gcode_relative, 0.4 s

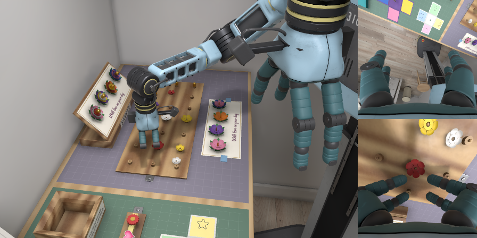R 482 -231 29, -1 0 -100, 7 100 0, 30, tips 19 -23 109, 19 23 109, -19 23 109, -19 -23 109. L 329 220 440, 0 0 -100, 0 -100 0, 112, tips 19 66 131, 19 -66 131, -19 -66 131, -19 66 131. Base. Camera 534 523 715, -15 -77 -62, -98 20 -2

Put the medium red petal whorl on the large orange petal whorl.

T1 G91 G1 X-4.9 Y-1.4 Z-4.5 A0.1 B-0.6 C3.0 S30.0
T2 G91 G1 X0.4 Y0.1 Z-0.1
